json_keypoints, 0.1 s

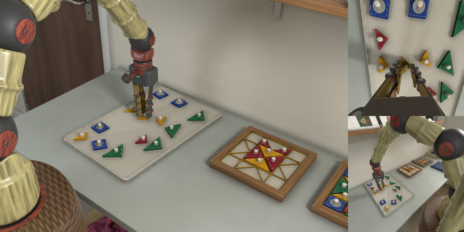R 597 272 35, 0 0 -100, 26 -96 1, 23. Base. Camera -62 -757 832, 51 66 -56, 80 -61 1
{"arm": {"points": [597.0, 272.5, 155.1, 591.7, 292.5, 35.0, 602.9, 251.5, 35.2]}, "base": [0.0, 0.0, 0.000]}

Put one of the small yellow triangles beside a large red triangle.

{"arm": {"points": [596.8, 272.3, 155.1, 593.6, 285.6, 35.1, 601.0, 258.2, 35.2]}, "base": [0.3, -0.1, 0.000]}
